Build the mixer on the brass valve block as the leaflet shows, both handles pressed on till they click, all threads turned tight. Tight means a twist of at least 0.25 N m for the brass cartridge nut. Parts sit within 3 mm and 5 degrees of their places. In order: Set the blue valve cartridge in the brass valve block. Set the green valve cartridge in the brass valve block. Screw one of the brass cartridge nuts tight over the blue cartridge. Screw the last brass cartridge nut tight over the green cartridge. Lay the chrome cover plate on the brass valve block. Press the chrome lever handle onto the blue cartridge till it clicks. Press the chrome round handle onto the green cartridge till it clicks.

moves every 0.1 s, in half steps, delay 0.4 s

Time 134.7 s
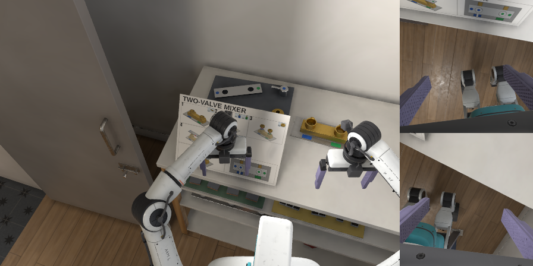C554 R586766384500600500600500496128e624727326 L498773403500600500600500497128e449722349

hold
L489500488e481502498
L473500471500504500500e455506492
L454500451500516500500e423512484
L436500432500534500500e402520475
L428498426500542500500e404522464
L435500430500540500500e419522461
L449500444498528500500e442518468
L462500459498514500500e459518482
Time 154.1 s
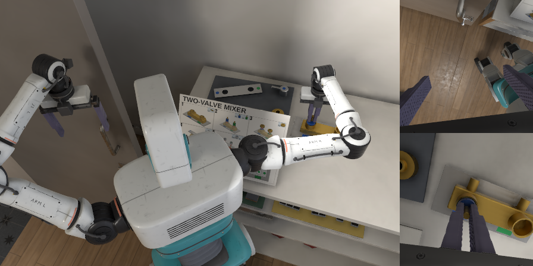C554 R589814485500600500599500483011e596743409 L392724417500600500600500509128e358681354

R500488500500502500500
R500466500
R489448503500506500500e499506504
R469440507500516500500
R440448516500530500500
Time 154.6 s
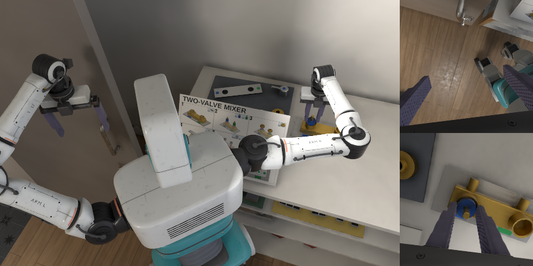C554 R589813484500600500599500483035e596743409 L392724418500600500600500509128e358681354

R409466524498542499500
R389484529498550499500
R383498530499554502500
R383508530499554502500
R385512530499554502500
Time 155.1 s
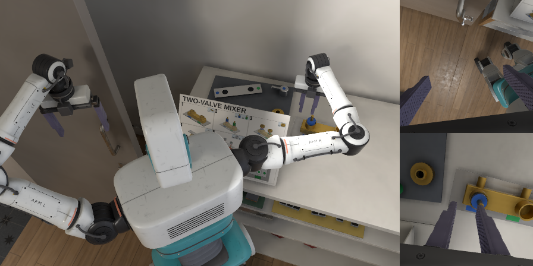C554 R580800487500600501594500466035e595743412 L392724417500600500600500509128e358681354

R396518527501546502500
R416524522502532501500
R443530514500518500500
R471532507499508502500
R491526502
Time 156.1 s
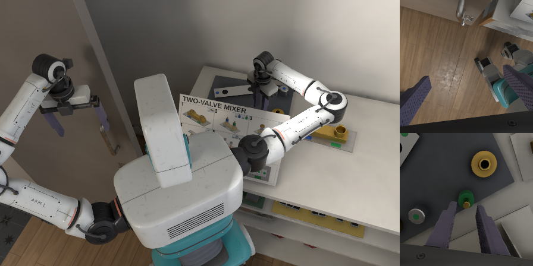C554 R537808498500600500558499418035e585738440 L392724418500600500600500509128e358681354

R500518500
R500530500
R500540500
R500540500
R500534500
R500526500502500501466
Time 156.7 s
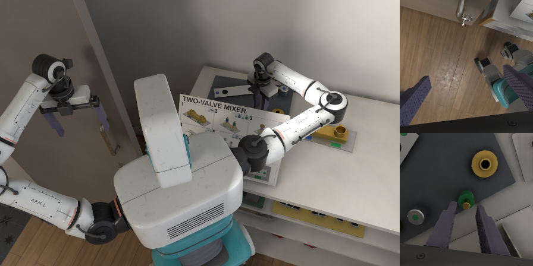C554 R537810498500600500558500418035e585739440 L392724417500600500600500509128e358681354

R499514502
R500506500
R500502500
hold
hold
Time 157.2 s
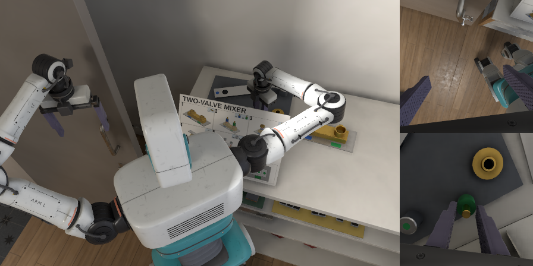C554 R537819498500600500558500418035e585739441 L392724418500600500600500509128e358681354

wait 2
R500476500
R502448501
R509418498
R520400493
R548406483
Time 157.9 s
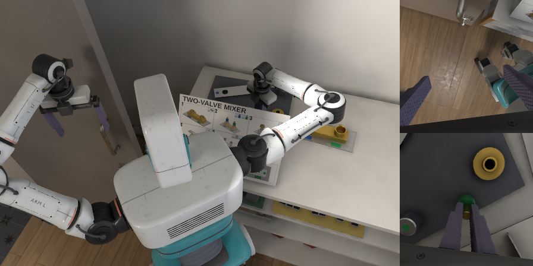C554 R537820497500600500558500418013e585740441 L392724418500600500600500509128e358681354

R574424476e522508454
R599450470e524518440
R612472465e526520430
R619486463e523516427
R622494461e518516430
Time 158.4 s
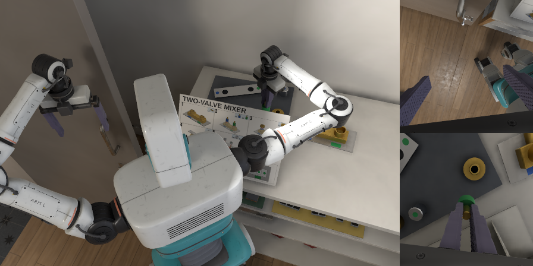C554 R545797495500600501558501418013e588738435 L391724418500600500600500509128e358681354

R620498461e514504438
R620496461e512482439
R621494463e508466444 Le499498502
R619498463e504464453
R614510466e501474463
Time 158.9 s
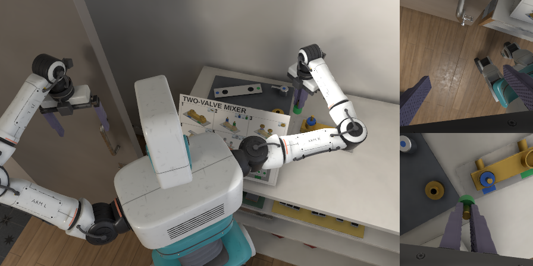C554 R576791485499600501558501418013e595743417 L392724417500600501600500509128e359681355

R603526471
R574548478
R543560486
R518556494
R504542501
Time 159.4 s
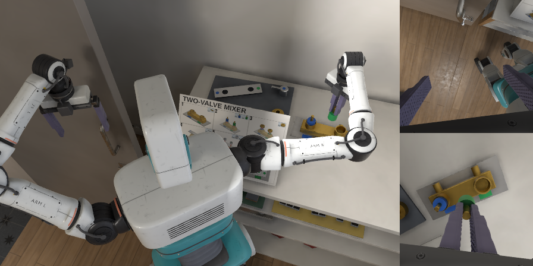C554 R608792475499600500558501418013e596737402 L392724417500600500600500509128e358681355

R499524502
hold
hold
R498498499
hold
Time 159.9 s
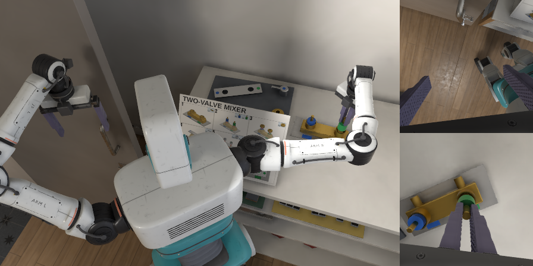C554 R617805473500600500558500418013e596737400 L392724418500600500600500509128e358681355

R500502500
R499506502
R498512501
R498518499
R501522498
R500526500e501512502
R500528500
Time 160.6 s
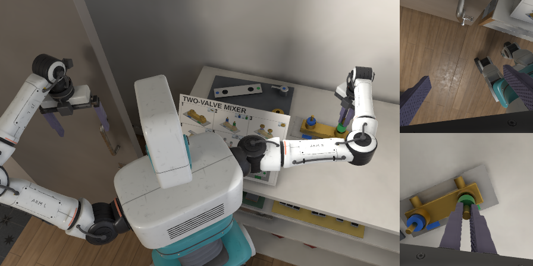C554 R617806473500600501558500418013e596737400 L392724417500600500600500509128e358681355

R500528500
R500522500
R500516500
R500508500
R500502500
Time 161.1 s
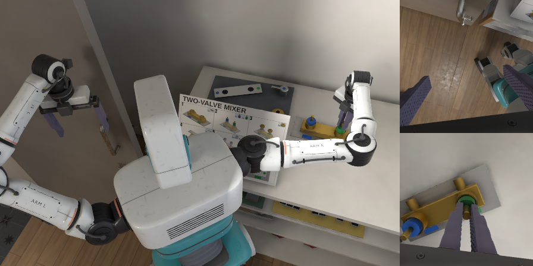C554 R617811473500600501558500418013e597739400 L391724417500600501600500509128e358681355

hold
hold
hold
R500502500500500500521
hold
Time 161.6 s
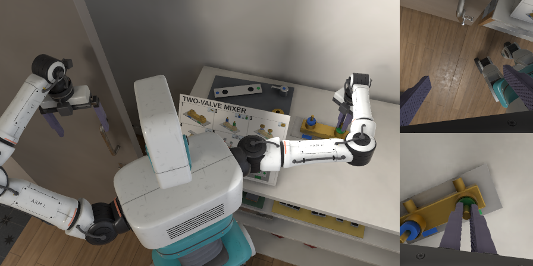C554 R617814473500600500558500418013e597739400 L391724417500600500600500509128e358681355

hold
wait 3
R498486499
R498462499
R493442504500500500540
R478430513
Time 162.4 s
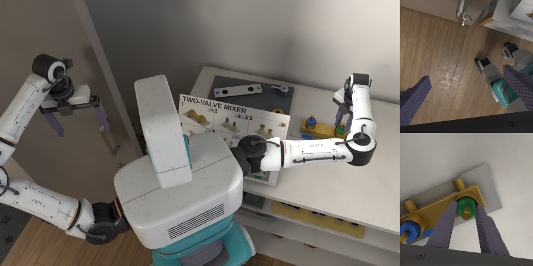C554 R617814473500600500558500418034e597739400 L392724418500600500600500509128e358681355

R450440526e500498523
R421464542e499502535
R404490554e497500543
R392512557e496502557
R388524558e492506562
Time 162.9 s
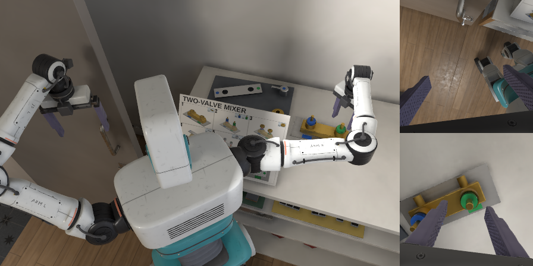C554 R614802474500600501558501418074e596736400 L392724417500600500600500509128e358681355

R387526560e488506571
R390528558
R392530559
R402538551
R421546542
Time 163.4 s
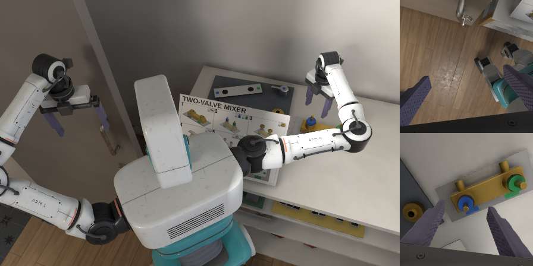C554 R588800488501600500558500418074e595737413 L392724417500600501600500509128e358681355

R447548528
R476544512
R495532503
R500514500
R500502500500500500500
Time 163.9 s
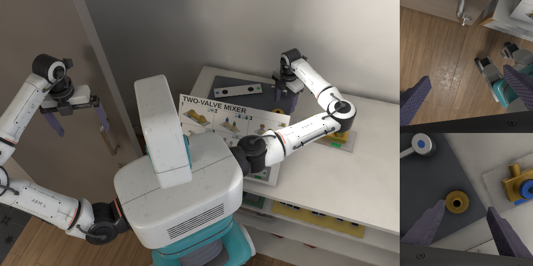C554 R561810502501600500558500418074e589739433 L391724418500600500600500509128e358681355

hold
hold
R500512500
R500524500
R500536500
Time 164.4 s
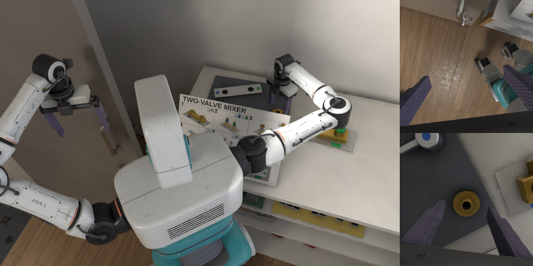C554 R558817504500600500558500418074e588740436 L392724417500600500600500509128e358681355

R500540500
R500538500
R500532500500500500460
R500520500500500500460
R500510500500500500460
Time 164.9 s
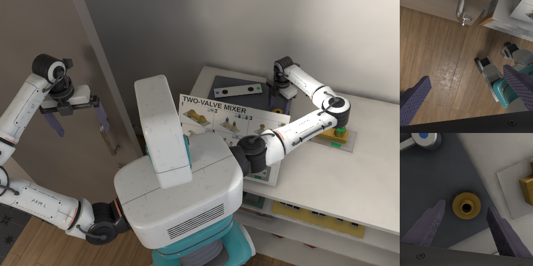C554 R558822504500600500558500418074e587740436 L392724418500600500600500509128e358681355

hold
R500500500500500500460
R500500500500500500490
R500500500500500500490
R500500500500500500490
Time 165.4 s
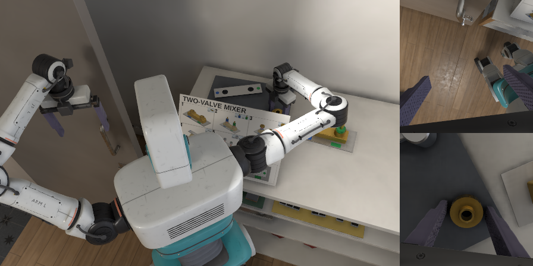C554 R558829504500600500558500418057e587741438 L392724418500600500600500509128e358681355

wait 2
R500474500
R502446499500494500500
R510418494500474500500
R520404487499454502500
R544410472499442502500
R569430458500436500500e526492441
